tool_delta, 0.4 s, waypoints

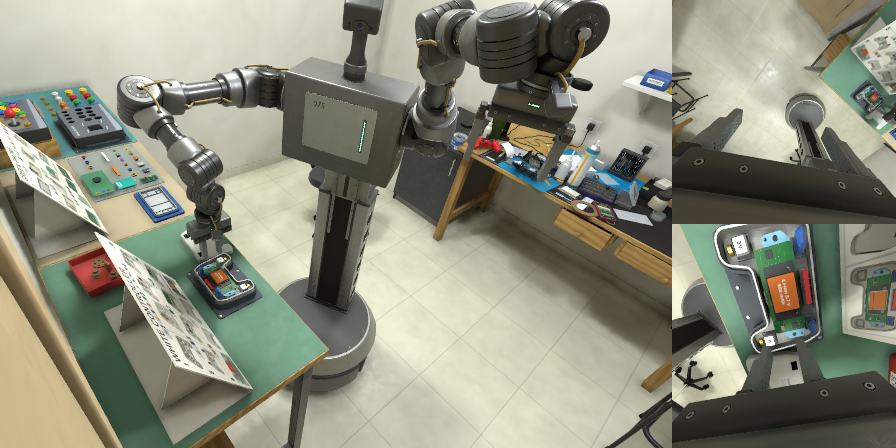R -260 831 831, 0 100 -1, -75 0 -66, 33. L 319 297 566, 0 100 0, -93 0 37, 110. Camera 914, 8 63 77, 99 -12 0

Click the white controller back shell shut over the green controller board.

R402484511500500500559 L499501499500500500500
